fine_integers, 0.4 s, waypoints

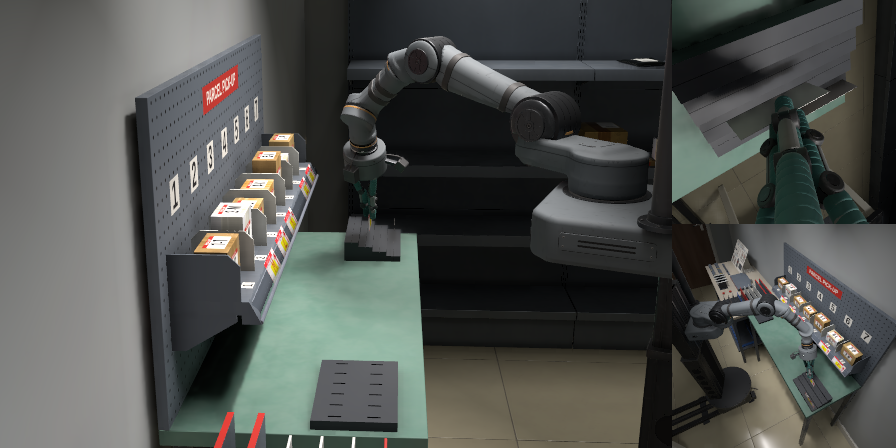R 669 -346 103, 9 -41 -91, 75 -57 34, 4. Camera -175 1602 706, 42 -86 -29, -90 -43 -1
66897,-34561,10285,24555,11491,-1308,374

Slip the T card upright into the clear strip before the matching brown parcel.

64624,-19357,13107,25054,11380,-2660,44
